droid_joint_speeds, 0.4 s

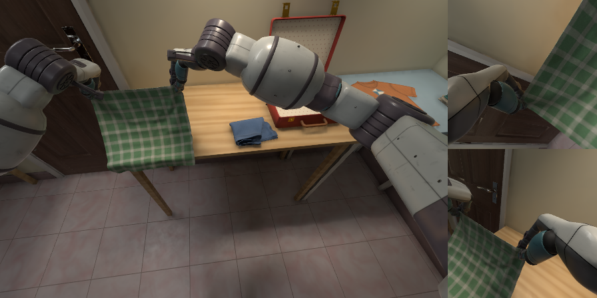R joints 92 30 -65 106 44 -63 61, 773 96 214, 6 37 -93, 95 27 17, 0, tips 20 51 153, 31 64 155, 4 57 153. L joints 65 53 -31 115 23 -82 19, 773 389 204, 22 44 -87, -97 16 -17, 0, tips 20 -53 153, 31 -65 156, 5 -59 152. Torso joints 435. Base. Head -6 54. Camera 210 -8 599, 59 -6 -81, -10 -99 0

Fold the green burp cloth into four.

[0.00, 0.00, 0.00, 0.00, 0.00, 0.00, 0.00, 1.00, 0.000, 0.000, 0.000, 0.000, 0.000, 0.000, 0.000, 0.000, 0.000, 0.01, -0.01, 0.00, -0.01, 0.00, 0.00, -0.01, 1.00, 0.000, 0.000, 0.000, 0.000, 0.000, 0.000, 0.000, 0.000, 0.000, 0.000, 0.000, 0.000, 0.000, 0.00, 0.00]
